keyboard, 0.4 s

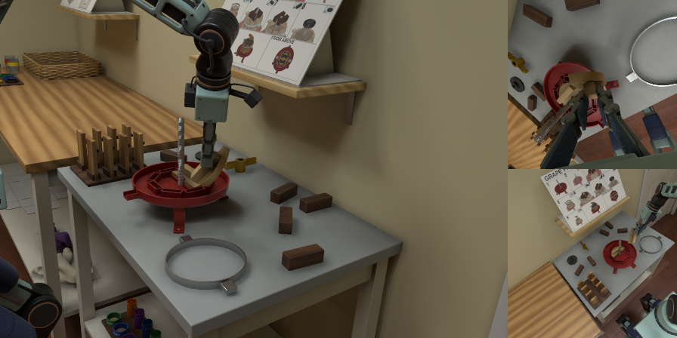R -80 360 977, -8 93 37, 5 37 -93, 17. Base. Camera 550, 2 37 93, 100 -5 0

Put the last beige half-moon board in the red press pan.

> a51 f4 w19 i5 e20 j26 x17
